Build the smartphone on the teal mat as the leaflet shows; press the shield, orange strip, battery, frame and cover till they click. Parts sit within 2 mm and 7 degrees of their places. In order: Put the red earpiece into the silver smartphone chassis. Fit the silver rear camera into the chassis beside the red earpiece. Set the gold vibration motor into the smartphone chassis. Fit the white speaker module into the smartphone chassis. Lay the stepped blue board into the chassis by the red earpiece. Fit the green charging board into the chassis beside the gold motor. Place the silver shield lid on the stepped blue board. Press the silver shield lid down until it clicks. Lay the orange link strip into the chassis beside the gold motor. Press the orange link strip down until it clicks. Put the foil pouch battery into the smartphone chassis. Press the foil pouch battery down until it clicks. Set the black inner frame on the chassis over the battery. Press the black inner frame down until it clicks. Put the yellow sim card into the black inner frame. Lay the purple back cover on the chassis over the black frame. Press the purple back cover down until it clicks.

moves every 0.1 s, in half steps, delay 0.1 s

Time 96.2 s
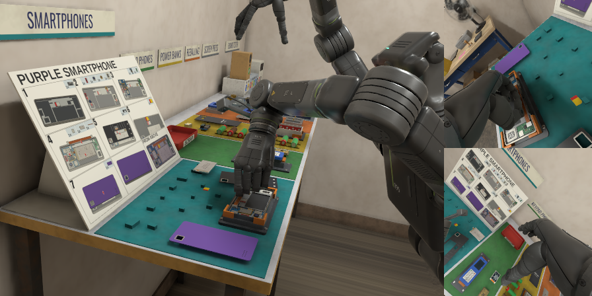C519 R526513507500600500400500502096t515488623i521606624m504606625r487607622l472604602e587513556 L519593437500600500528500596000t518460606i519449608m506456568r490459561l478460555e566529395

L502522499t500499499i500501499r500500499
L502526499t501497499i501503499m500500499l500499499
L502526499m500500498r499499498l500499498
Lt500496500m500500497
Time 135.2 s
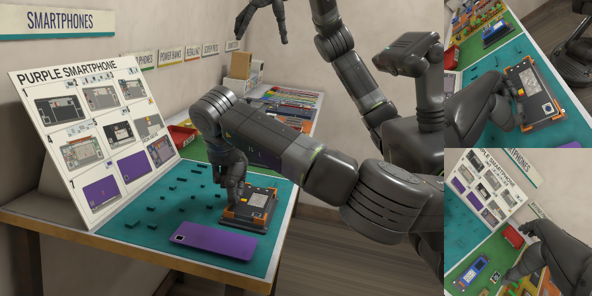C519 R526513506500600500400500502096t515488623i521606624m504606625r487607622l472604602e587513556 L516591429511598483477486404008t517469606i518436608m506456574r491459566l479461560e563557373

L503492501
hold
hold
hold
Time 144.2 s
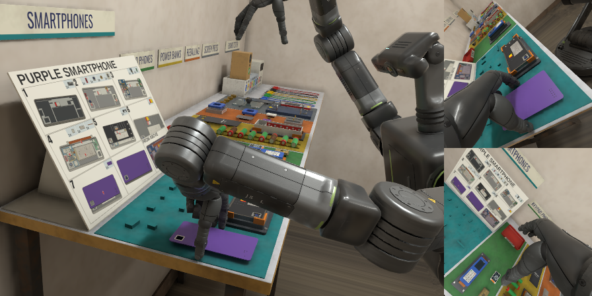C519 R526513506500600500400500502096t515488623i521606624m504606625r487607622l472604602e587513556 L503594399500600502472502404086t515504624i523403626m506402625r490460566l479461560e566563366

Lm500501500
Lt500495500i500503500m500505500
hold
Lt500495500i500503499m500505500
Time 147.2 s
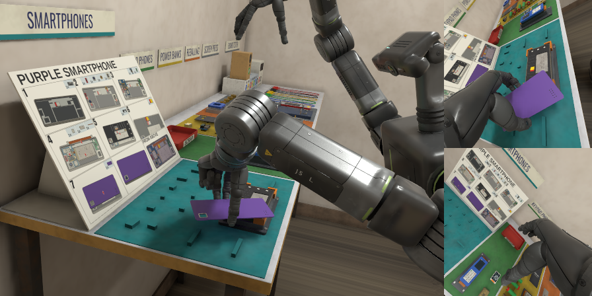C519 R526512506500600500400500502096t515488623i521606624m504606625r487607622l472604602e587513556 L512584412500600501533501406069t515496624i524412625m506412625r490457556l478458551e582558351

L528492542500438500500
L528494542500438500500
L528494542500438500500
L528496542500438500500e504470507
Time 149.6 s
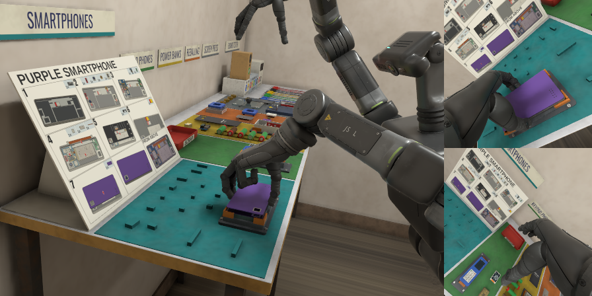C519 R526513506500600500400500502096t515488623i521606624m504606625r487607622l472604602e587513556 L523589430500600499596500470069t515496624i524412625m506412625r490457556l478458551e584549353

hold
hold
L503500501
hold
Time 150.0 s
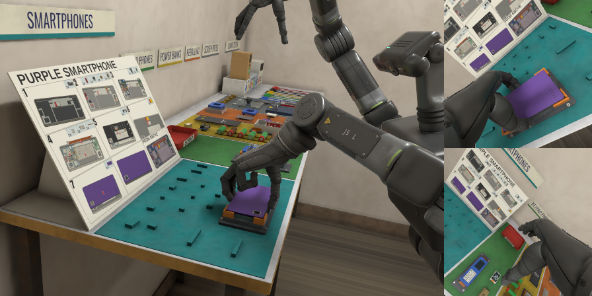C519 R526513506500600500400500502096t515488623i521606624m504606625r487607622l472604602e587513556 L523589430499600499596500471069t515496624i524412625m506412625r490457556l478458551e584549353

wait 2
Lt501493500m500503500
Lt500498500i500501500m500501500
Lt500501500i500499500m500499500
Lt500501500i500499500m500499500
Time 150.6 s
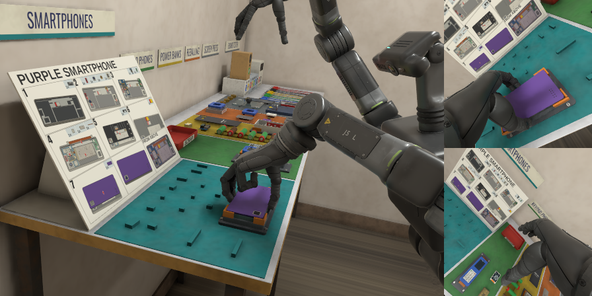C519 R526513506500600500400500502096t515488623i521606624m504606625r487607622l472604602e587513556 L524590430500600499596500471071t515497624i524411625m506411625r490457556l478458551e584549353

Lt500502500i500498500m500498500
Lt500502500i500497500m500497500
Lt500504500i500496500m500496500
Lt500502500r500500503l500501501
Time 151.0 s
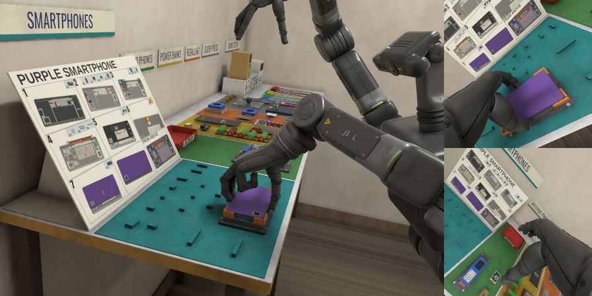C519 R526513506500600500400500502096t515488623i521606624m504606625r487607622l472604602e587513556 L524590430500600499596500471077t515500624i524408625m506408625r490457556l478458551e584549353

Lr500503506l501502505
Lt500499500r500501504l500502504
Lr500502505l501501506
Lr500501505
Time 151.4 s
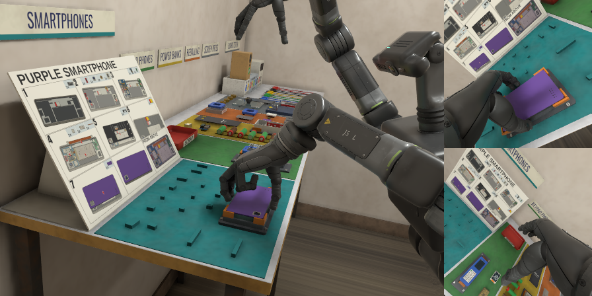C519 R526513506500600500400500502096t515488623i521606624m504606625r487607622l472604602e587513556 L524590430500600499596500471079t515500624i524406625m506407625r490459562l478460556e584549353

Lr500502503l501501504
Lr500500502
Ll500500501
hold
L501490502
L503480501
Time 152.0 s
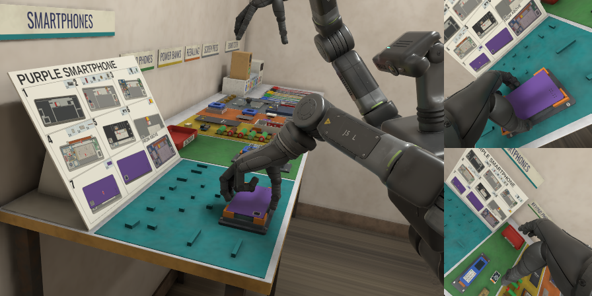C519 R526513506500600500400500502096t515488623i521606624m504606625r487607622l472604602e587513556 L524590430500600499596500471078t515500624i524406625m506407625r490460566l479461560e584549353

L503478501t500493500i500508500m500506500
L504486503t500487500i500513500m500511500
L503494505t500486500i500514500m500512500
L503498505t500489500i500506500m500511500
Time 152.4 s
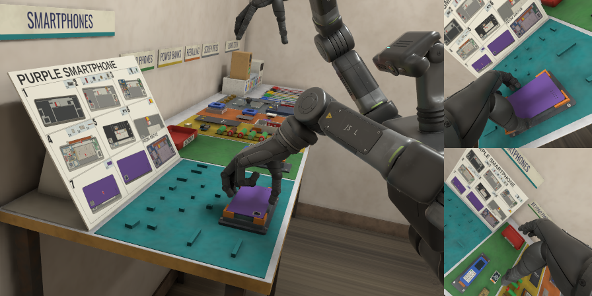C519 R526513506500600500400500502096t515488623i521606624m504606625r487607622l472604602e587513556 L524587430500600499596500471060t515491624i524417625m506415625r490460566l479461560e584548354

L503498505501500502500t500497500i500505500m500505500
Lt500498500m500504500
L504498503t500499500i500502500m500501500
L504498504t500494499i500503500m500503499r500500497l500500497
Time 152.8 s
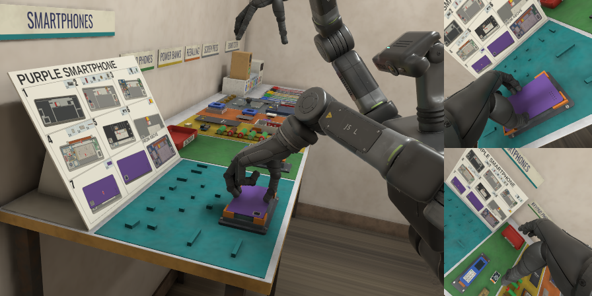C519 R526513506500600500400500502096t515488623i521606624m504606625r487607622l472604602e587513556 L524587431499600500596501471046t515484624i524423625m506423625r490460566l479461560e584548354

Lt500500501i500500501m500501500r500500501l501500500
L503498505t500496500i500502500m500503500r499500500l501500500
L503498505t500501500i500499500m500499500r500500502l500500501
Lt500501500m500499500
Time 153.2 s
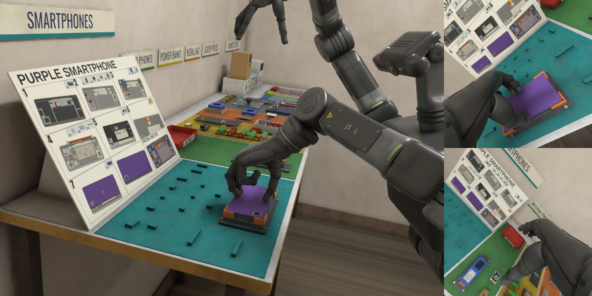C519 R526513506500600500400500502096t515488623i521606624m504606625r487607622l472604602e587513556 L524587432499600500596501471041t515481624i524425625m506425625r490460565l479461559e583548354

L504498504501500502500i500499500
hold
L504498503
L504500503
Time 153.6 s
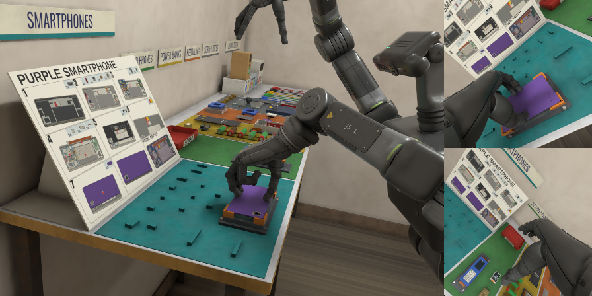C519 R526513506500600500400500502096t515488623i521606624m504606625r487607622l472604602e587513556 L524587433498600500596502471044t515483624i524424625m506424625r490460566l479461559e583548354

L502506504
L501516502
L503522501
L503528501
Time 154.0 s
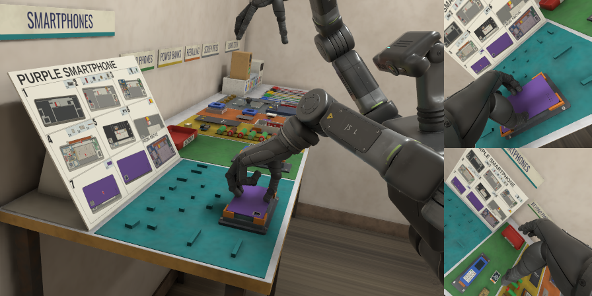C519 R526512506500600500400500502096t515488623i521606624m504606625r487607622l472604602e587513556 L524587433498600501596503471044t514483624i524424625m506424625r490460566l479461559e583548354

L502532499
L502532499499500498500e498506501
Lt502499501
hold
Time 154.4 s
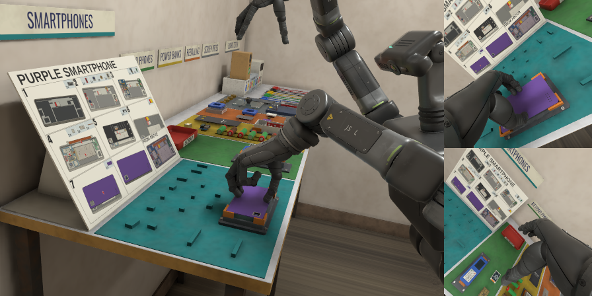C519 R526513506500600500400500502096t515488623i521606624m504606625r487607622l472604602e586513556 L525588433499600501596502471044t513483624i524424625m506424625r490460566l479461559e583548354

Lt503499501
L503528496
L501514497m500500501
L501492497t504503502i500496501m500496501
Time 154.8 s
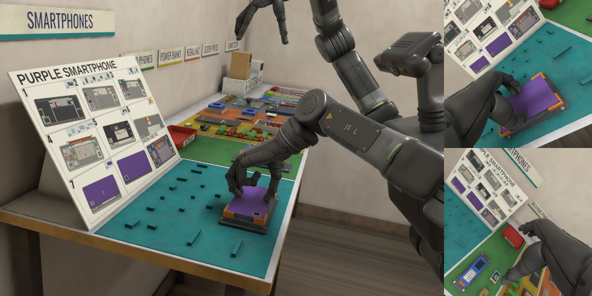C519 R526513506500600500400500502096t515488623i521606624m504606625r487607622l472604602e587513556 L525588433500600501596501470044t514483624i524424625m506424625r490460566l479461559e583548354

L499458489t504510501i500489500m500489500
L496422479t503518500i500485500m500481500
L490402462501500502500t499517499i500485499m500484499e522472495
L482408446t498510499m500491500
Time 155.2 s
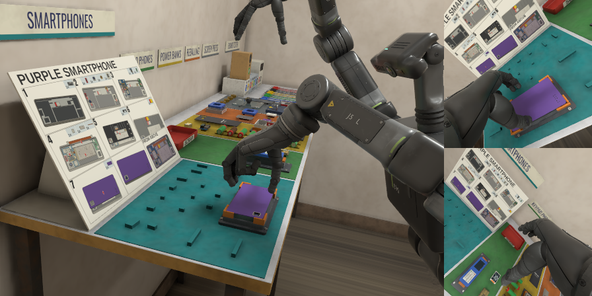C519 R526512506500600500400500502096t515488623i521606624m504606625r487607622l472604602e587513556 L523576429499600501596501471077t517499625i524408625m506406625r490460566l479461559e585545354

L474422430499500498500i500496500
L469434421
L469448421
L473458429t499500500
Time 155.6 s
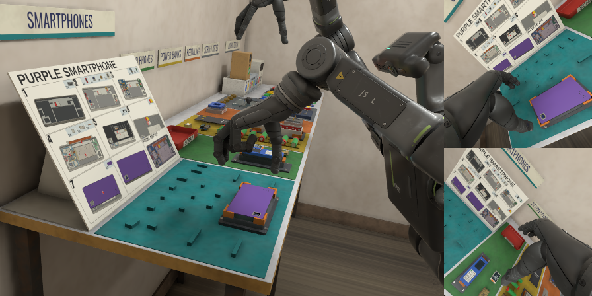C519 R526513506500600500400500502096t515488623i521606624m504606625r487607622l472604602e587513556 L517562414500600501596500470084t516502624i524404625m506403625r490460566l479461559e589544352

L479470446
L486480464
L494492483
hold
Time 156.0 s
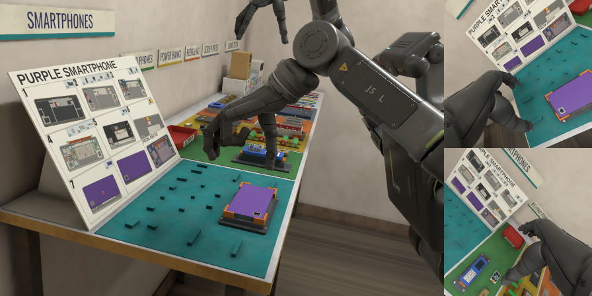C519 R526512506500600500400500502096t515488623i521606624m504606625r487607622l472604602e587513556 L514558405500600501596500471084t515503624i524404625m506403625r490460566l479461559e590545351

hold
L503498501
hold
hold
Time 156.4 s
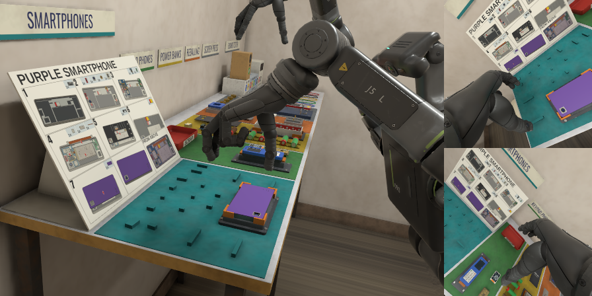C519 R526512506500600500400500502096t515488623i521606624m504606625r487607622l472604602e587513556 L514558405500600500596500471084t515503624i524404625m506403625r490460566l479461559e590545351

hold
hold
hold
hold
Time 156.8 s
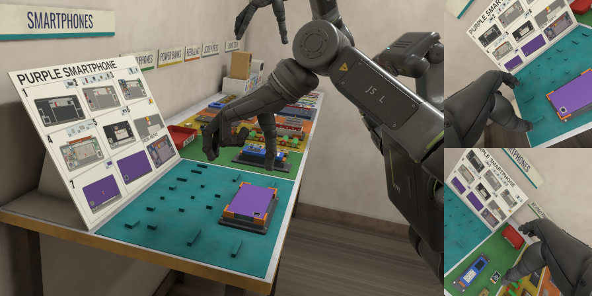C519 R526512506500600500400500502096t515488623i521606624m504606625r487607622l472604602e587513556 L514558405500600500596500471084t515503624i524404625m506403625r490460566l479461559e590545351

done
